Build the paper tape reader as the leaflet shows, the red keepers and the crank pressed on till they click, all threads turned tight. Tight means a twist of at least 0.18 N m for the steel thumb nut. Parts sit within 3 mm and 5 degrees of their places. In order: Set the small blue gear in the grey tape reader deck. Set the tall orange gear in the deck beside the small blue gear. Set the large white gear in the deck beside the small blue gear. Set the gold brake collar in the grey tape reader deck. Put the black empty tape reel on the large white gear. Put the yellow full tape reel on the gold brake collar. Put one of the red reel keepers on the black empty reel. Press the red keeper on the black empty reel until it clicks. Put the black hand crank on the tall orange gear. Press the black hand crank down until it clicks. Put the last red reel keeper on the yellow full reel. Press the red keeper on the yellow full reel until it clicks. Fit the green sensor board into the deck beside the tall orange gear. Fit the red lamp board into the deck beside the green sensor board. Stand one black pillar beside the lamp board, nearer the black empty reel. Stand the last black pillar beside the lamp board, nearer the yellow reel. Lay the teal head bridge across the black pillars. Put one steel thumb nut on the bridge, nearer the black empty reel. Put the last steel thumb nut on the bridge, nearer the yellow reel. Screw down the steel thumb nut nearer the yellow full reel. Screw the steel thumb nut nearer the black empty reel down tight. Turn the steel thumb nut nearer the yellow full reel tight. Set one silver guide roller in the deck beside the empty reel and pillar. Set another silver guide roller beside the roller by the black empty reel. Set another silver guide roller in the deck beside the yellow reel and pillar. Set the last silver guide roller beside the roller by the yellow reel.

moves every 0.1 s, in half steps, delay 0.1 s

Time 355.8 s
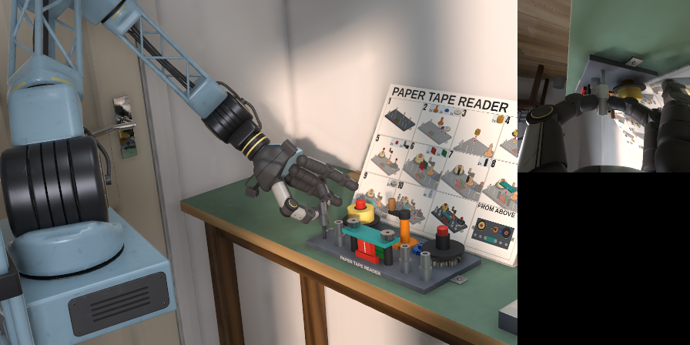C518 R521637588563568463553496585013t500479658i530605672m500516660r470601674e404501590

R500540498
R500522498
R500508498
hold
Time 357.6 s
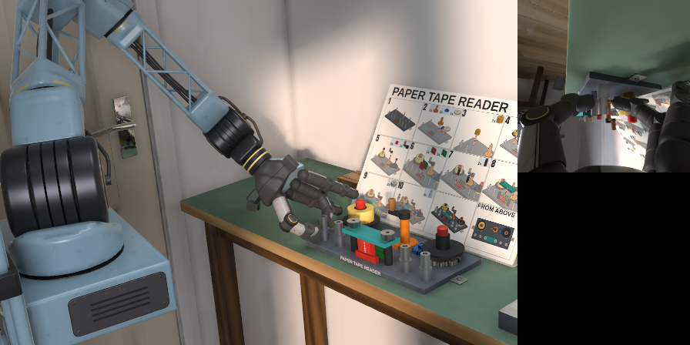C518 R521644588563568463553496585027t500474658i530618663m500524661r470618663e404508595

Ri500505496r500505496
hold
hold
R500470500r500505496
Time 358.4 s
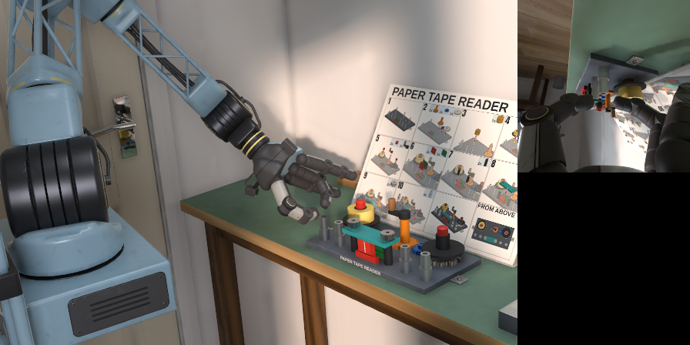C518 R521634588563568464553496585032t500471658i530623659m500527660r470624657e404500589

R501454498500500500500t500488508i500503497m500512508e502462468
R500454498t500488513m500512513
R498456499t500489514m500509513
R495456495m500506509
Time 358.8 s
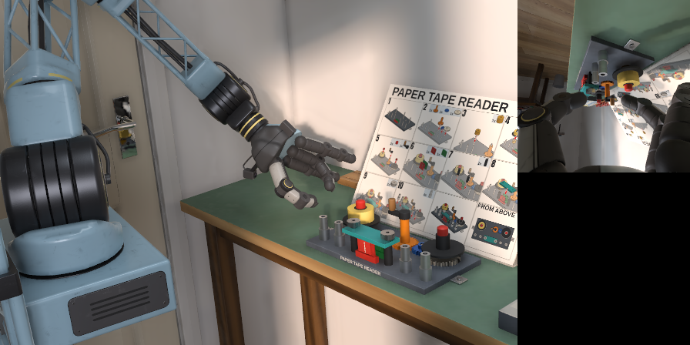C518 R521625588563568464553496585061t500458667i530622659m500542670r470625657e405492582

R494456493
R490456492
R487458489
R481464482
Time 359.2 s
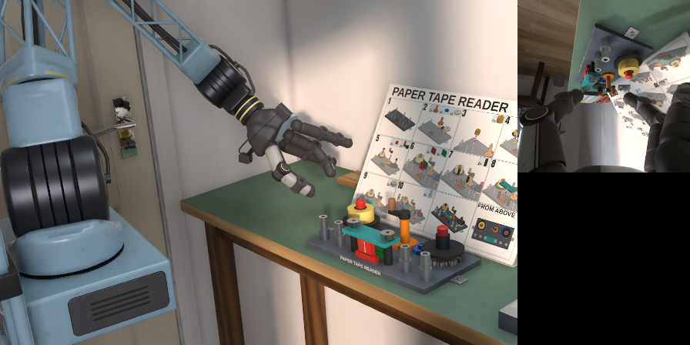C518 R519615587563568464553496585071t500452675i530622659m500546677r470625657e404485575

R475472482
R474486480
R474496480
R477504481
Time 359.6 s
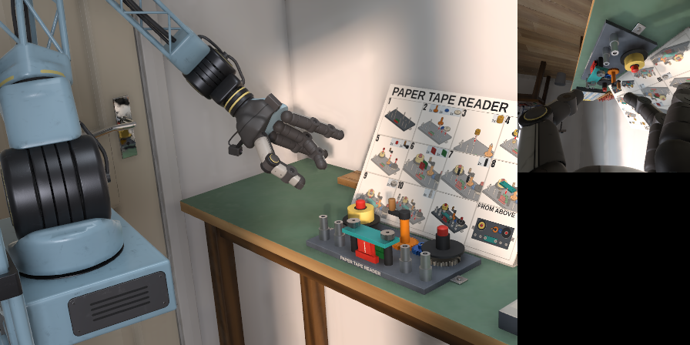C518 R515611582563568464553496585070t500452675i530622659m500546677r470625657e401480567

R480506486
R489506490
hold
R500500500
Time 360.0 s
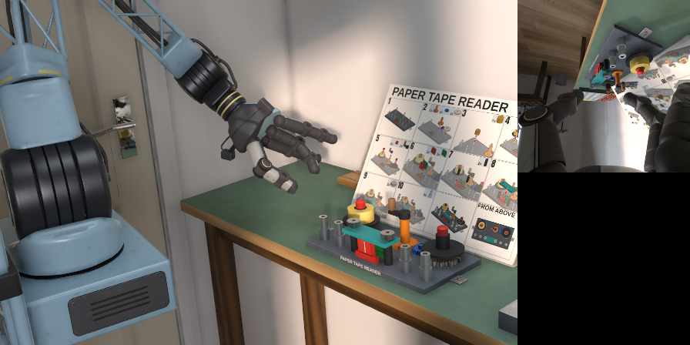C518 R511612580564568464553496585070t500453675i530622659m500546677r470625657e398479566

hold
hold
hold
hold
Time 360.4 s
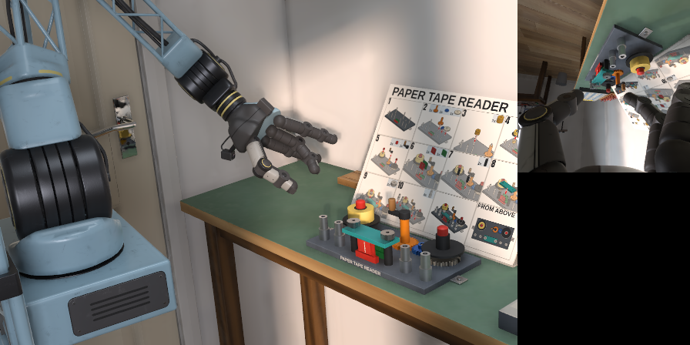C518 R511612580563568464553496585070t500453675i530622659m500546677r470625657e399479566

hold
hold
hold
hold
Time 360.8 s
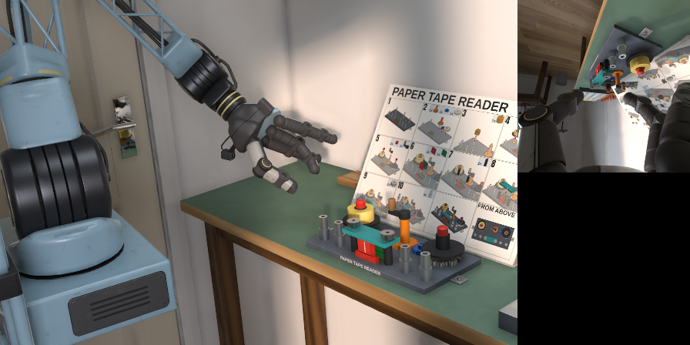C518 R511612580563568464553496585070t500453675i530622659m500546677r470625657e399479566

done
